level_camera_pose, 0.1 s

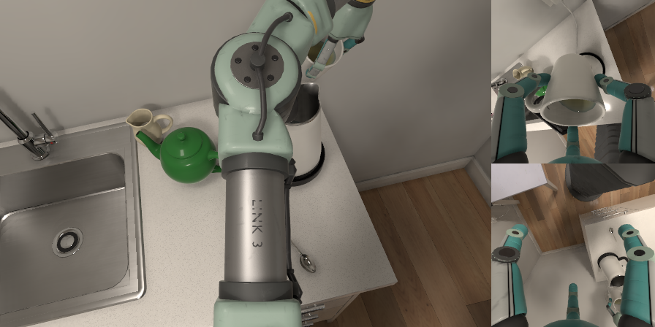R 347 321 99, 0 100 0, -84 0 54, 142, tips 0 -82 147, 71 41 147, -71 41 147. L 104 475 535, -29 94 20, 94 23 25, 72, tips 0 44 146, 39 -23 146, -37 -22 146. Camera 790, -6 85 52, 100 7 0
R587580275500600500416500554142t500500500i500500500m500500500 L526619384471594520594523525072t500500500i500500500m500500500

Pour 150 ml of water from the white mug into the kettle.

L524619385471593520594524525057t500475493i466519487m532515487
